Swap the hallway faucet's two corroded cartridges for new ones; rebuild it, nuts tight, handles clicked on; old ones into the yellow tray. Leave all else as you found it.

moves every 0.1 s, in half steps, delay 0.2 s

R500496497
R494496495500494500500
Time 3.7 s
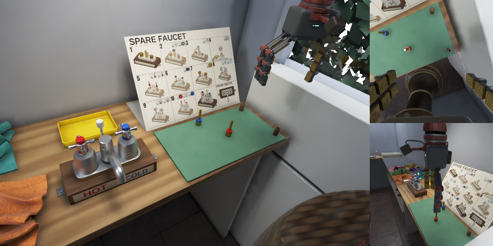C539 R575565379500600499598500519132e571418308

R483498492503482500460
R464498484503474500460
R443498475501472498460
R423500468500472500460
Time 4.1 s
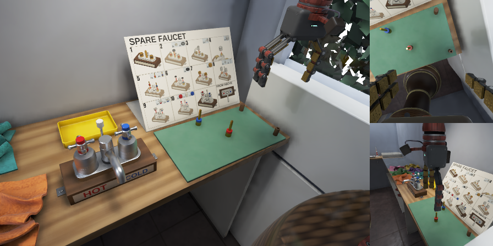C539 R572565378500600500596500529125e569417307

R407502463500472500460
R399502459499474502460
R398500458499476502460
R399500459500478503469
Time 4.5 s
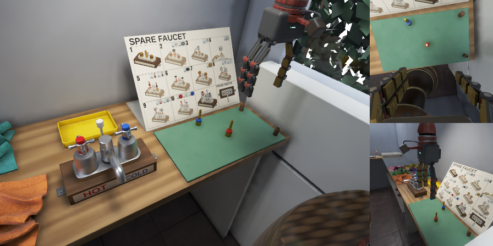C539 R553566371501600500588499548089e561415303

R399500459500480503500
R399500459499482502500
R399502459499482502500
R399502459499480502500
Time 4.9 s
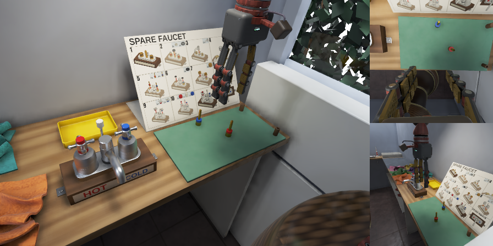C539 R535566364501600501581499559058e554415300

R400502458500480503500
R400500458500482503500
R399500459497482503500
R399502459497482503500
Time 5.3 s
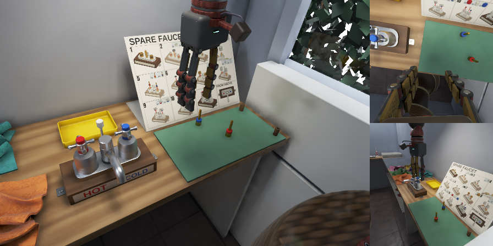C539 R511567355501600501571498570058e543416297

R398502461499482502500
R399502459500482503500
R398500458500480503500
R400502458497480503500
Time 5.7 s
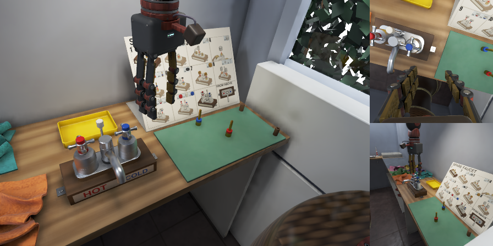C539 R489568347501600501561499579058e532418294

R399502459497478503500
R404502463499476502500
R412502465500476503500
R424502470500478503500
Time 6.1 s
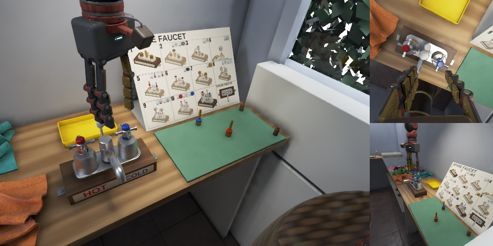C539 R468570339501600500548499588058e521421292

R439502474499478502500
R453500482499476502500
R467502486499474502500
R482502491500480503500
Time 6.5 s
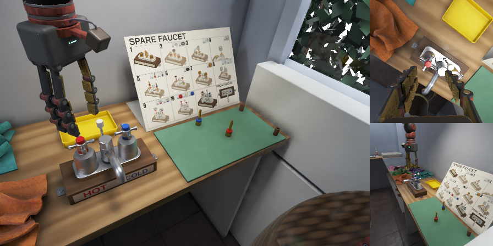C539 R455571334501600500534500594058e515424291

R495500493500490503500
hold
hold
R503496500
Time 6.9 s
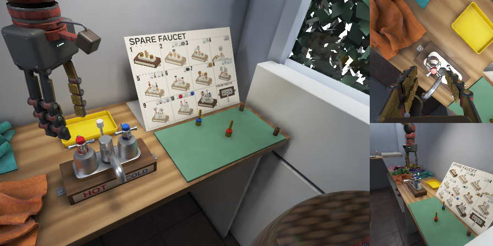C539 R452571333500600500523500597058e512425290

hold
hold
R504494498
hold
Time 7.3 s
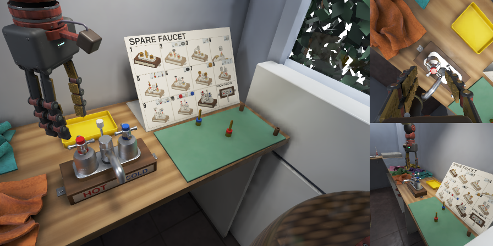C539 R452571333500600500523500597058e512425291

hold
R504496498
hold
R504500498
R508514499
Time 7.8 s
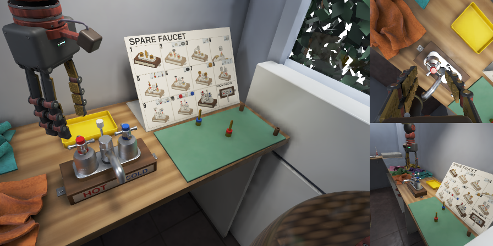C539 R452571333500600500523500597058e513425290

R513530497
R510542498
R504548498500500500500
R501548498
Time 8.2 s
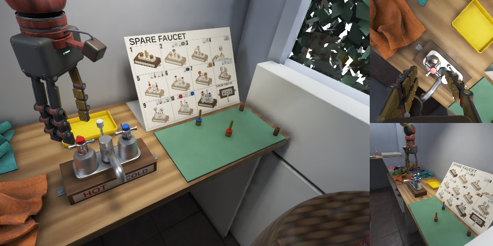C539 R453577333500600500523500597058e511428292

R503546497
R504534498
R504524498500500500465
R503508500
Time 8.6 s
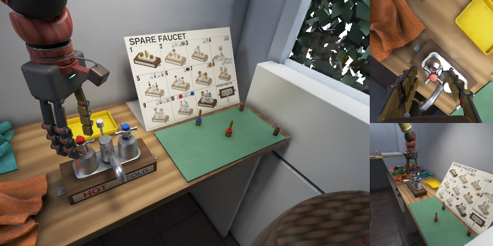C539 R453587333500600500523500597058e506433295

hold
hold
hold
hold
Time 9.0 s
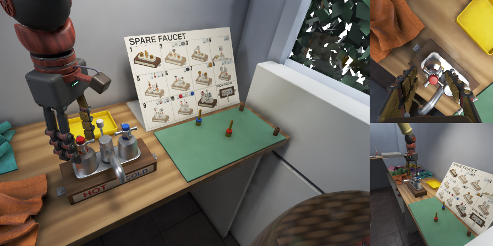C539 R453588333500600500523500597056e506434296

R501498498
hold
hold
hold
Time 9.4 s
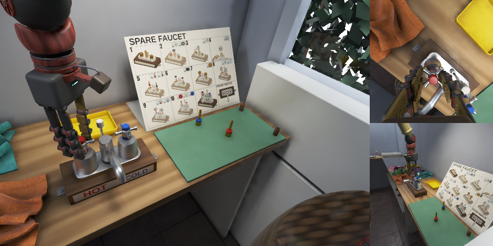C539 R453588333500600500523500597036e506434296

hold
R503490497
R503484497
R503478497
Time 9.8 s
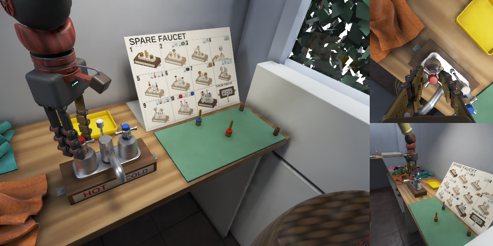C539 R453588333500600500523500597035e506435296

R503470497
R504472498
R504480498
R501488498
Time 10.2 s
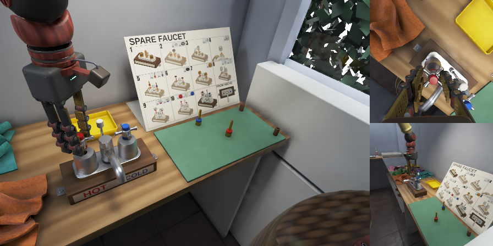C539 R453585333500600500524500597034e507433295

hold
hold
hold
R504494498
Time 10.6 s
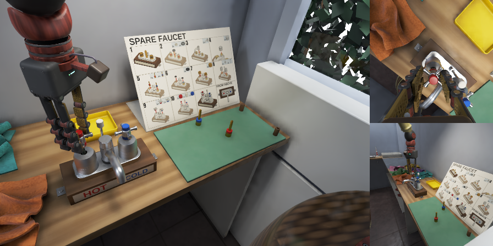C539 R453584333500600500523500597034e508432294

hold
R504484498
R503466500500496500500
R512448507500490500500
R527436517500484500500
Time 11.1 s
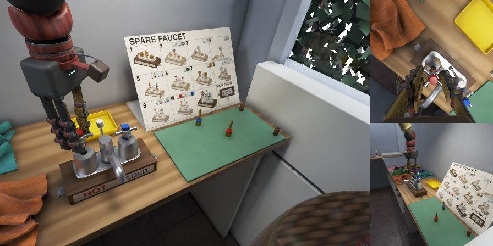C539 R453582333500600500523500597034e509430293

R552440532500480500500
R572452548501478498500
R586472559501478498500
R589486565501480498500
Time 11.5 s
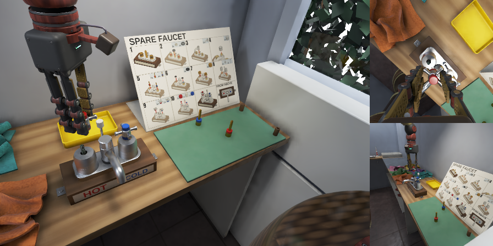C539 R460571338500600500511500599034e519423293

R592498564501482498500
R592506564501484498500
R592510564501484498500
R592514564501486498500
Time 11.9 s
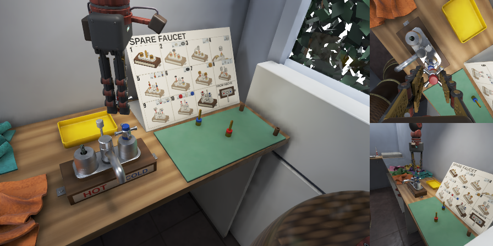C539 R478569351500600500497500600034e528422299

R593518563501486498500
R593522563501486498500
R590526563501486498500
R590528563501486498500
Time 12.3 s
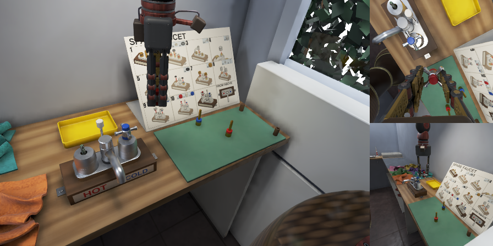C539 R497572365500600499487501599034e535424307

R589530562501486498500
R589532562501486498500
R589534562503486500500
R587538561503486500500
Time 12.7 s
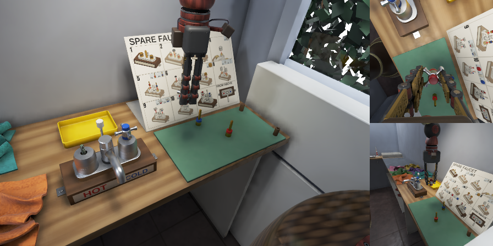C539 R513578376500600499478501598034e541427314

R586544559503486497500
R583548560503486497500
R580554557501484498500
R577558555503482500500
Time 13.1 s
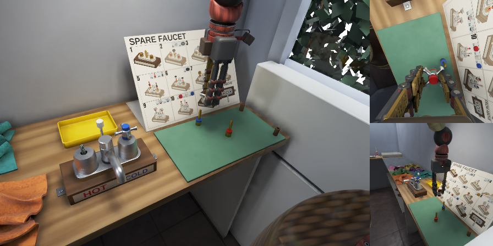C539 R533587390500600499467501594034e550436328

R569564545503482500500
R555566537501482498500
R538564526501484498500
R521558515503486500500
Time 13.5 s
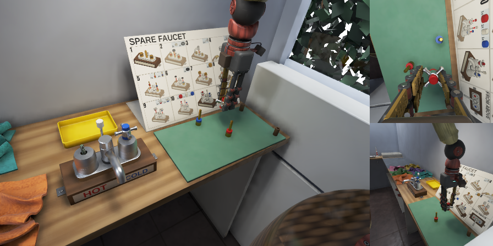C539 R547600401500600499456500590034e557448338

R511548506503490500500
R504534501501494498500
R501518498
hold
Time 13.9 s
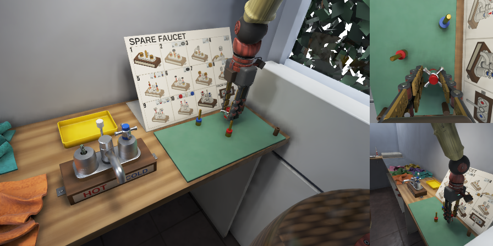C539 R552611404500600500448500585034e558455343

hold
hold
hold
R501498498
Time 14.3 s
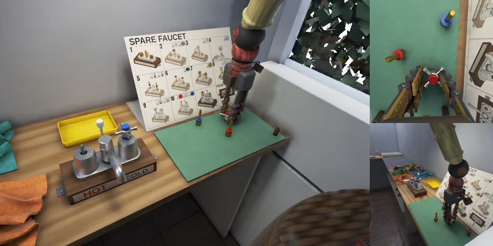C539 R552613404501600500447500585034e558457344

R501500498
R501500498
R501496498
hold
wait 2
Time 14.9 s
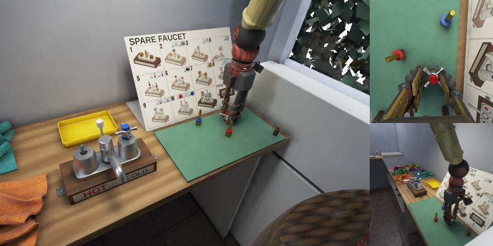C539 R552613404500600500447500585034e558457344

hold
hold
R501496498502500501519
hold
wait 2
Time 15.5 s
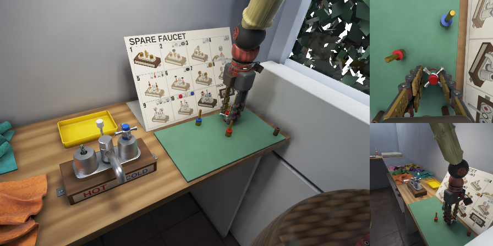C539 R552613404500600500447500585034e558457344

hold
hold
hold
hold
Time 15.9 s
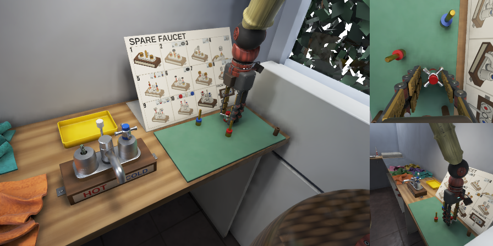C539 R552613404500600500447500585051e558456344

hold
hold
hold
R500498497
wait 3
R503476497
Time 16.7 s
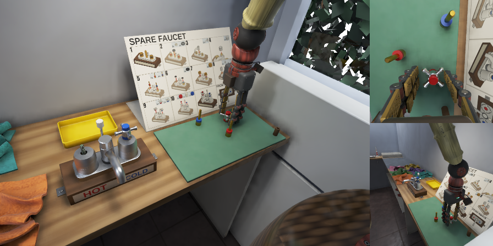C539 R552614404500600500447500585053e558457344

R501454496
R498432496500500500500
R492424488498500499509
R474414479
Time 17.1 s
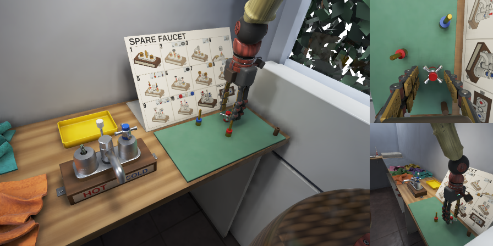C539 R551606404500600500447500585054e558451340

R453414462
R432422450
R423434443
R417446438
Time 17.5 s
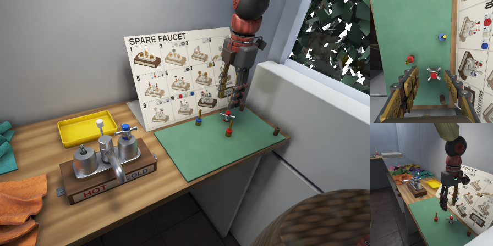C539 R545591399501600501447500585054e556441333

R415454436
R412462434
R413466432
R412468431
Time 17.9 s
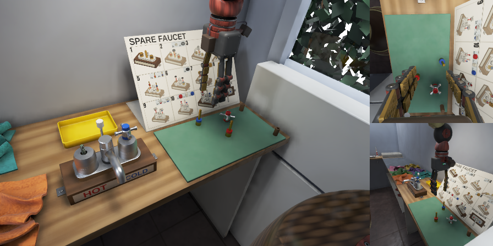C539 R525580385501600501447500585063e545430319

R410470433
R409474431497500503500
R409478431
R409482431
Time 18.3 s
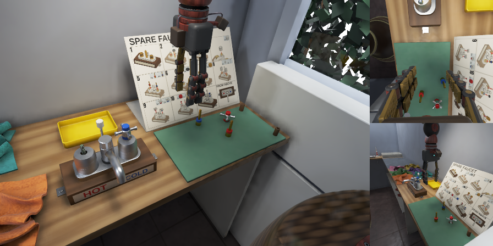C539 R506574371501600500447500585062e537425309

R409486431
R407488430
R407490430
R407496430
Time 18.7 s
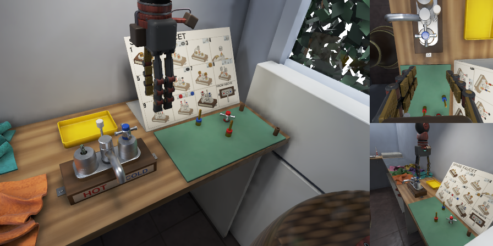C539 R487571357501600500447500585062e529423301

R409504431
R408514433
R411524435
R423540443
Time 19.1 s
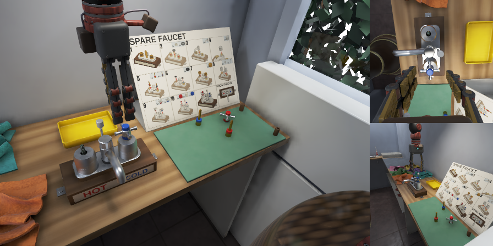C539 R467572344501600500447501585063e520425295

R440556454
R466564472
R484564487
R498560496
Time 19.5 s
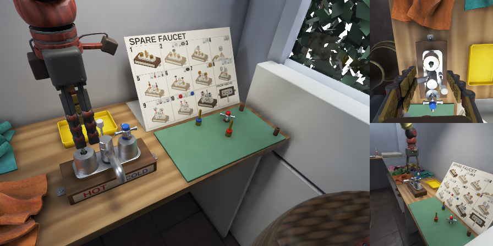C539 R455581335502600500447501585063e511430294

R503554497
R501542498
R501532498500500503481
R501516498
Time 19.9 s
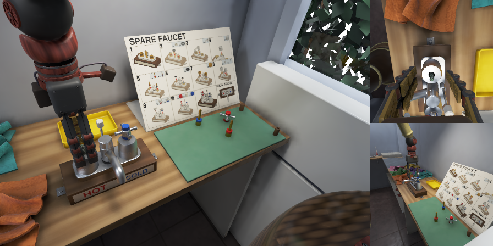C539 R454594334501600500447501585062e504438297

R504504498502498501500
hold
R504496498500500500500
hold
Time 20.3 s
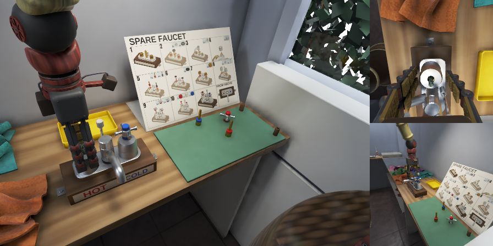C539 R453597334500600500447500585056e503441298

hold
hold
R503478497500500500494
R503458497
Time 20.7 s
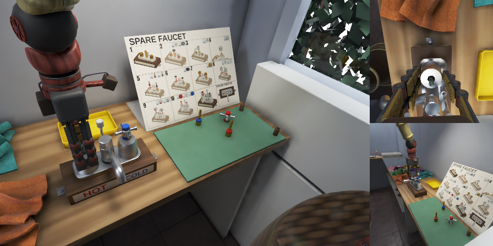C539 R453597334500600500447500585047e503441299

R501440498
R504434498
R503432500
R503432500
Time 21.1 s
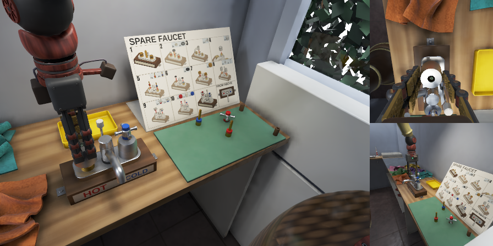C539 R454587334500600500447500585047e507434295

R504432498
R509428502
R522428510
R543436520
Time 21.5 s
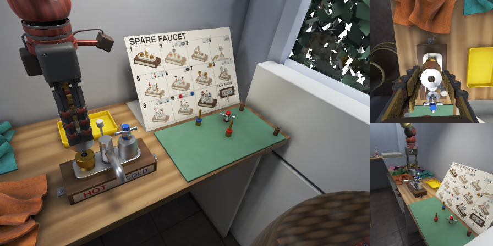C539 R454574334500600500447500585047e513427291

R567456531
R583474544
R595496548
R596510550
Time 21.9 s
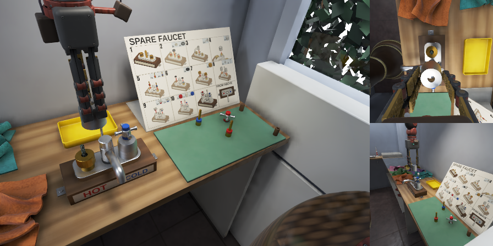C539 R466564340499600499447500585047e523421291

R595522548
R593528547
R592534546
R592538546
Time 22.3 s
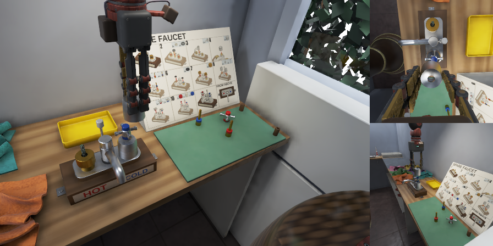C539 R485568351499600499447501585047e531421297

R590544545
R586550544
R581556543
R580560541
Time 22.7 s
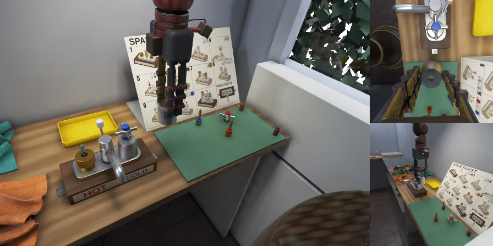C539 R503578360499600499447501585047e536424305

R573566536
R566572533
R551574526
R536572519
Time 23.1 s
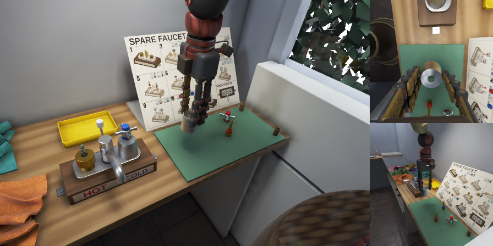C539 R518592368499600499447501585047e540433317

R522564508
R513552503
R504536501503500500500
R503524500
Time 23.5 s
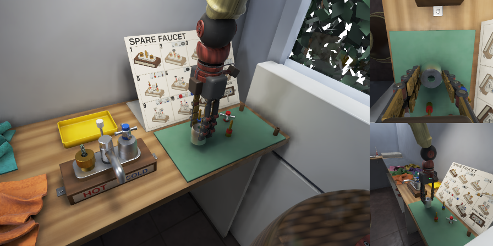C539 R523604371500600499447501585047e541440324

R501510498
hold
hold
R503498497500500500513
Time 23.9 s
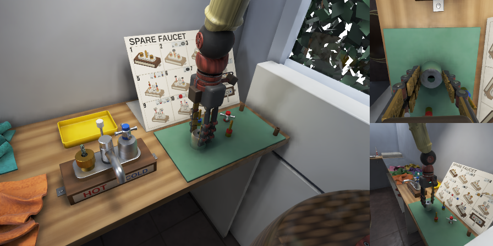C539 R523609371500600500447500585047e540445327

hold
hold
hold
hold
hold
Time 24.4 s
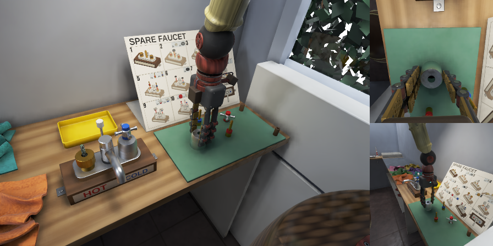C539 R523609371500600500447500585056e540445327

hold
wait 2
R503480500
R501466498
R501462496500506500500
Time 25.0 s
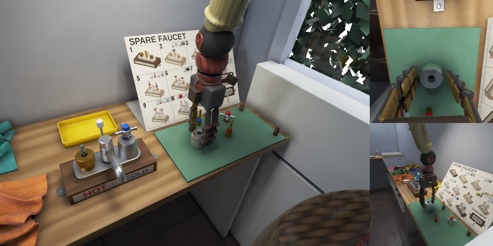C539 R524608371500600500447500585060e540444327

R499470489500512500491
R493470477500518500500
R486468457500524500500
R475460439500528500500
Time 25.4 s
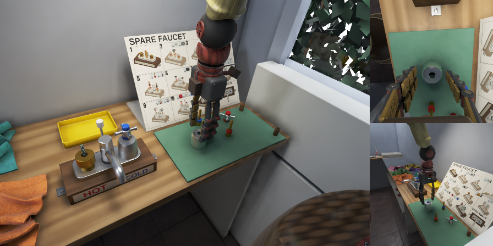C539 R523602369500600500454500589060e540439322

R465452425499528502500
R453446421499526502500
R446444423499526502500
R439442430499524502500
